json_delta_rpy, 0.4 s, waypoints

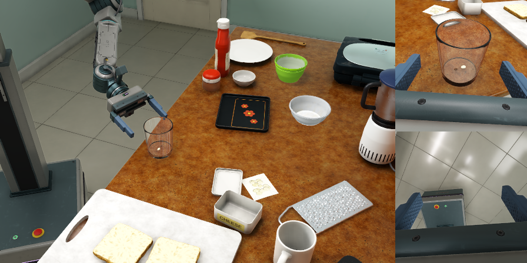R 725 -239 224, 0 0 -100, 0 -100 0, 110. L 450 516 71, 82 48 -31, 50 -87 -1, 110. Camera 1413 436 793, -76 18 -62, 24 97 -1

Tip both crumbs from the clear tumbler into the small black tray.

{"right": {"position": {"x": -0.3, "y": 0.3, "z": 0.1}}, "left": {"position": {"x": 54.1, "y": 30.3, "z": -24.3}, "rotation": {"roll": -0.1, "pitch": 0.1, "yaw": -0.1}}}
